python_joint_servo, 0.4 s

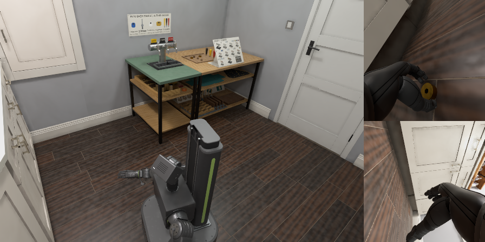R joints -56 16 40 130 -2 -12 3, 279 -506 189, 45 -65 -61, 87 16 47, 81, tips 13 -10 103, 18 89 104, 3 90 105, -11 90 102, -24 88 86. L joints 41 48 -69 82 54 -32 1, 542 244 22, 5 8 -100, -82 57 0, 47, tips 12 -9 104, 20 -69 106, 5 -69 105, -9 -33 56, -18 -33 50. Torso joints 21. Base. Camera 323 738 1515, -32 -77 -55, -93 35 5
right.servo_j([-0.972, 0.271, 0.701, 2.269, -0.038, -0.201, 0.051])
right.gripper.move(0.081)
right.move_thumb(0.013, -0.010, 0.103)
right.move_index(0.018, 0.089, 0.104)
right.move_middle(0.003, 0.090, 0.105)
right.move_ring(-0.011, 0.090, 0.102)
right.move_little(-0.024, 0.088, 0.086)
left.servo_j([0.708, 0.844, -1.201, 1.437, 0.936, -0.559, 0.020])
left.gripper.move(0.047)
left.move_thumb(0.012, -0.009, 0.104)
left.move_index(0.020, -0.069, 0.106)
left.move_middle(0.005, -0.069, 0.105)
left.move_ring(-0.009, -0.033, 0.056)
left.move_little(-0.018, -0.033, 0.050)
torso.move(0.021)
base.move(0.000, 0.000, 0.000)

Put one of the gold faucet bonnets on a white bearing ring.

left.servo_j([0.739, 0.843, -1.223, 1.376, 1.177, -0.540, -0.133])
left.move_thumb(0.012, -0.010, 0.104)
